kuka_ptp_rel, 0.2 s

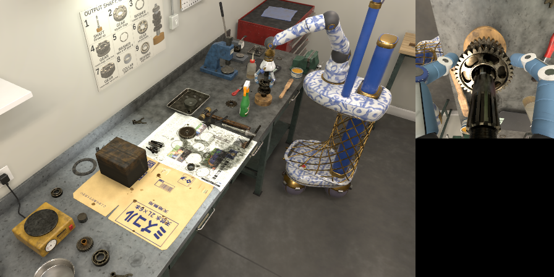R joints -79 35 -47 102 31 56 46, 385 326 148, -1 1 -100, 90 -43 -1, 84, tips 0 -51 147, 43 25 147, -43 25 146. Torso joints 584. Base. Camera -318 2015 1248, 42 -63 -66, -83 -56 1

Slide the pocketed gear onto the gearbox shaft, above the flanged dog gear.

PTP_REL {A1 -0.04, A2 -0.05, A3 -0.02, A4 0.05, A5 -0.02, A6 -0.02, A7 0.01}
GRIP(89.8)
SET_thumb({thumb_x 0.0, thumb_y -2.4, thumb_z 0.1})
SET_index({index_x 3.2, index_y 1.4, index_z 0.0})
SET_middle({middle_x -2.9, middle_y 1.2, middle_z 0.0})
